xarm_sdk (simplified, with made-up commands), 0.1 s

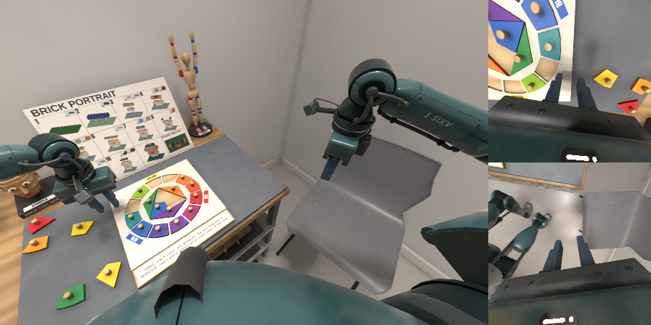R 352 -291 205, 0 0 -100, 71 -70 -1, 28. L 479 292 75, 0 0 -100, -23 97 0, 28. Base. Camera 108 -19 533, 69 -17 -71, -24 -97 0
right.set_servo_cartesian([352.2, -290.7, 205.3, -179.7, -0.1, 45.3])
right.set_gripper_position(217)
left.set_servo_cartesian([479.3, 292.1, 74.6, 179.9, -0.1, -166.8])
left.set_gripper_position(219)
base.move(0.0, 0.0, 0.0)

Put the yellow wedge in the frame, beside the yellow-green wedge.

right.set_servo_cartesian([352.1, -290.8, 205.0, -179.7, 0.0, 45.3])
left.set_servo_cartesian([464.3, 351.8, 74.2, 179.6, -0.5, -159.3])
